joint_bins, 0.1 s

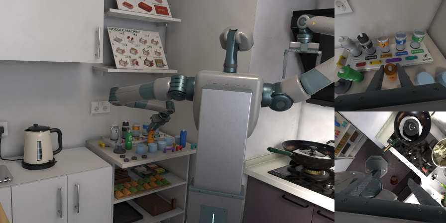R joints 32 130 25 133 -22 101 -126, 176 -329 569, 0 0 -100, -13 -99 0, 128. L joints 56 68 -80 126 -153 96 112, 535 499 115, 42 54 -73, 79 -62 0, 42. Torso joints 823. Base. Camera -1409 -33 651, 96 21 -19, 23 -97 6

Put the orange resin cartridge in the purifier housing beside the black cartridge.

128 128 128 128 128 128 128 255 129 128 128 128 129 128 127 53 128 128 128 128
